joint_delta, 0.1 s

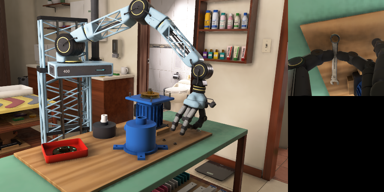R joints -39 64 -16 72 11 51 109, 769 381 834, -1 -13 -99, 9 -99 13, 4, tips 0 -17 159, 30 95 177, 0 11 160, -30 95 176. Torso joints 565. Base. Camera 1687 -441 1240, -84 50 -21, 51 86 2

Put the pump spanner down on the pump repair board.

R498512498497499489503496t500508496i500501499m500492495r500500500 B500500500
